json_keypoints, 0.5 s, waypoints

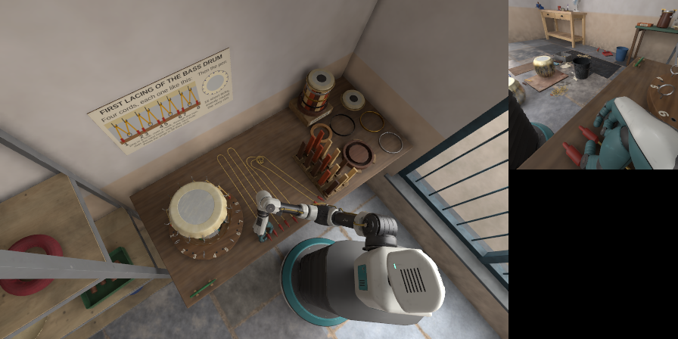R 432 -174 9, -45 28 -85, 52 85 0, 13, tips 18 27 106, 18 67 107, 6 44 74, -10 40 66, -22 39 60. Base. Camera 533 39 1405, 0 -38 -92, -100 -9 3
{"arm": {"points": [486.7, -207.7, 110.2, 423.6, -188.0, 8.7, 440.7, -159.9, 8.9], "thumb": [17.8, 27.1, 106.0], "index": [17.6, 66.5, 107.5], "middle": [6.1, 43.5, 74.1], "ring": [-9.9, 40.0, 66.2], "little": [-21.6, 39.0, 60.0]}, "base": [0.0, 0.0, 0.000]}

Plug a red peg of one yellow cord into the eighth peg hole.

{"arm": {"points": [486.6, -207.4, 97.4, 423.4, -188.0, -4.1, 440.7, -159.6, -4.0], "thumb": [17.6, 27.7, 105.6], "index": [17.5, 67.2, 107.2], "ring": [-10.0, 40.1, 66.9], "little": [-21.1, 39.0, 60.4]}}
